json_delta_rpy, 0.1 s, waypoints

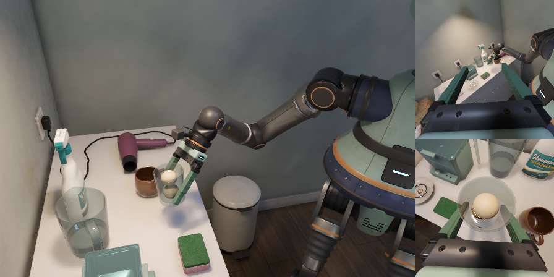R 414 -516 114, 62 -20 -76, -41 -91 -10, 75. L 326 69 427, 15 -98 -14, -98 -12 -16, 80. Camera 963 -95 729, -74 -41 -54, -50 86 3

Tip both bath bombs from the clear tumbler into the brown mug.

{"right": {"position": {"x": -2.8, "y": -4.3, "z": 8.8}, "rotation": {"roll": 10.0, "pitch": 0.1, "yaw": -8.0}, "grip": 0.80}, "left": {"position": {"x": -0.2, "y": 0.2, "z": 0.0}}}
